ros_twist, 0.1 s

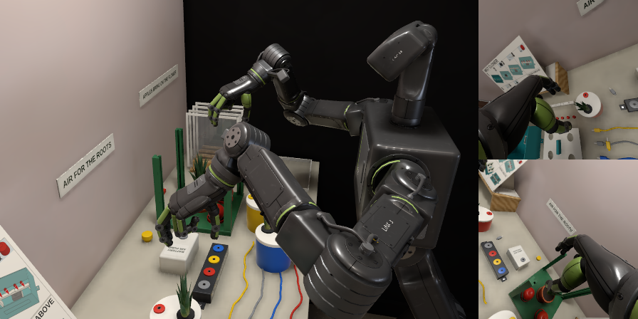R 462 -146 388, 18 11 -98, 84 49 21, 69, tips 15 5 124, 24 89 126, 6 89 125, -10 41 66, -21 39 59. L 436 307 327, -2 0 -100, -94 -34 1, 73, tips 15 -3 124, 24 -91 125, 6 -91 125, -10 -40 66, -22 -40 59. Base. Camera 223 964 835, 16 -88 -44, -98 -19 2

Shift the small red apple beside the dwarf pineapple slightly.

right_twist: {linear: {x: -0.001, y: -0.011, z: 0.000}, angular: {x: 0.00, y: 0.00, z: 0.00}}
right_gripper: {position: 0.069}
right_thumb: {thumb_x: 0.000, thumb_y: 0.000, thumb_z: 0.000}
right_index: {index_x: 0.000, index_y: 0.000, index_z: 0.000}
right_middle: {middle_x: 0.000, middle_y: 0.000, middle_z: 0.000}
right_ring: {ring_x: 0.000, ring_y: 0.000, ring_z: 0.000}
right_little: {little_x: 0.000, little_y: 0.000, little_z: 0.000}
left_twist: {linear: {x: -0.002, y: -0.004, z: 0.002}, angular: {x: 0.00, y: 0.00, z: 0.00}}
left_gripper: {position: 0.073}
left_thumb: {thumb_x: 0.000, thumb_y: 0.000, thumb_z: 0.000}
left_index: {index_x: 0.000, index_y: 0.000, index_z: 0.000}
left_middle: {middle_x: 0.000, middle_y: 0.000, middle_z: 0.000}
left_ring: {ring_x: 0.000, ring_y: 0.000, ring_z: 0.000}
left_little: {little_x: 0.000, little_y: 0.000, little_z: 0.000}
cmd_vel: {linear: {x: 0.000, y: 0.000}, angular: {z: 0.00}}
